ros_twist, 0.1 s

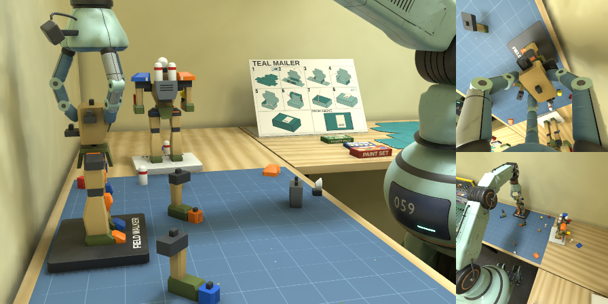R 638 -105 1000, -1 -1 -100, 24 -97 1, 48, tips 0 -31 146, 31 17 147, -26 15 146. Base. Camera 776 585 1099, -45 -86 -23, -89 46 0

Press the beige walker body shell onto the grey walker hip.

twist: {linear: {x: 0.000, y: 0.000, z: 0.000}, angular: {x: 0.00, y: 0.00, z: 0.00}}
gripper: {position: 0.033}
thumb: {thumb_x: 0.000, thumb_y: 0.000, thumb_z: 0.000}
index: {index_x: 0.000, index_y: 0.000, index_z: 0.000}
middle: {middle_x: 0.000, middle_y: 0.000, middle_z: 0.000}
cmd_vel: {linear: {x: 0.000, y: 0.000}, angular: {z: 0.00}}
